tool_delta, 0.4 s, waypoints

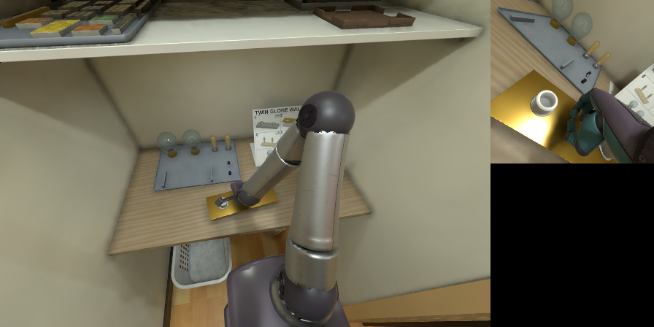R -36 733 428, 0 100 0, -32 0 95, 0, tips 18 35 107, 19 54 108, 7 44 69, -10 41 61, -21 40 55. Base. Camera 1613, 0 75 66, 100 0 0

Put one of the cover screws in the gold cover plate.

R500500505500500500501t500499500i500501500m500500500r500500500l501499500
